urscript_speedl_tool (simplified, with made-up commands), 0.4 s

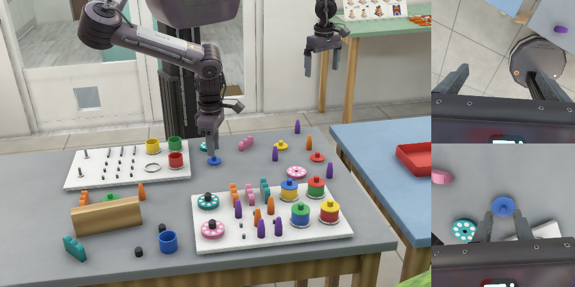R -42 636 1153, 0 100 0, -29 0 -96, 33. L 337 513 1454, 0 100 -1, -88 0 -48, 110. Base. Camera 686, -3 47 88, 100 5 0

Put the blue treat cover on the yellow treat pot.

right: speedl(in_tool([0.001, 0.000, 0.056, 0.00, -0.01, 0.00]), a=5)
right: rq_move(178)
left: speedl(in_tool([0.000, 0.000, 0.000, 0.00, 0.00, 0.00]), a=5)
left: rq_move(0)
set_base([0.000, 0.000, 0.000])
